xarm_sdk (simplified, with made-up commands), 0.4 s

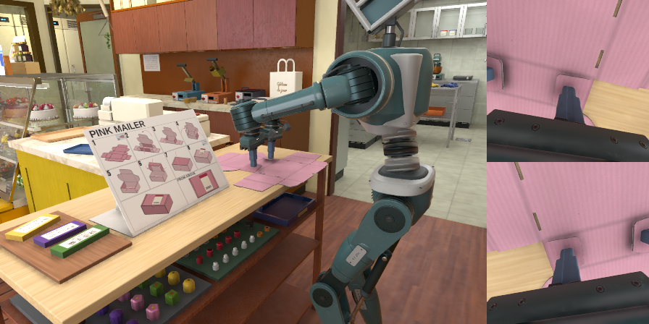R 488 -65 25, -1 8 -100, -2 100 8, 0. L 486 72 25, 0 -8 -100, -1 100 -8, 0. Base. Camera -246 1150 430, 56 -77 -29, -81 -58 -2
right.set_servo_cartesian([488.0, -64.9, 25.4, 175.1, -0.2, -178.8])
right.set_gripper_position(0)
left.set_servo_cartesian([486.2, 71.8, 24.9, -175.3, -0.1, -179.2])
left.set_gripper_position(0)
base.move(0.0, 0.0, 0.0)

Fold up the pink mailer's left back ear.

right.set_servo_cartesian([495.7, -60.9, 72.7, 174.8, 0.9, -171.8])
left.set_servo_cartesian([468.8, 71.4, 78.2, -176.3, 1.5, -186.8])
base.move(-0.1, 0.0, 0.0)
